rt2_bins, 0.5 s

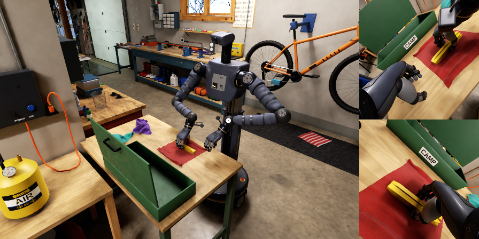R 480 1 19, 4 0 -100, 99 12 4, 41, tips 15 19 124, 21 74 126, 4 75 126, -13 75 122, -27 77 109. L 412 189 73, 3 -8 -100, -95 31 -6, 41, tips 15 -19 125, 21 -74 126, 4 -75 126, -13 -75 122, -28 -77 109. Base. Camera 1371 953 926, -59 -66 -46, -74 68 -2

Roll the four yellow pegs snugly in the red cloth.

0 122 121 154 129 127 129 142 128 128 128 128 129 128 127 129 128 128 128 128 128 128 128 126 108 126 129 129 133 147 128 128 128 128 128 128 128 128 128 128 128 128 128 128 128 128 128 128
